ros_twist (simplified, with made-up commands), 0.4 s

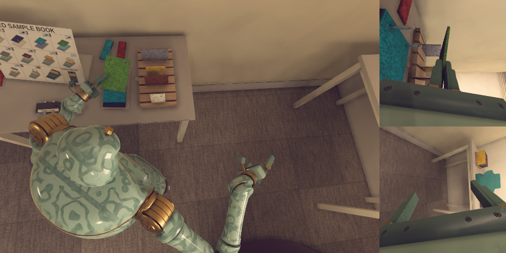R 478 -488 204, 82 -21 -53, 46 -30 84, 110. L 388 361 129, 100 -7 2, -4 -20 98, 7. Base. Camera 166 -213 1102, 27 8 -96, 59 -80 10

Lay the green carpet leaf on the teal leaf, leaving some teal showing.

right_twist: {linear: {x: 0.000, y: 0.000, z: 0.000}, angular: {x: 0.00, y: 0.00, z: 0.00}}
right_gripper: {position: 0.110}
left_twist: {linear: {x: -0.040, y: 0.032, z: -0.092}, angular: {x: -0.45, y: 0.05, z: 0.30}}
left_gripper: {position: 0.000}
cmd_vel: {linear: {x: 0.000, y: 0.000}, angular: {z: 0.000}}
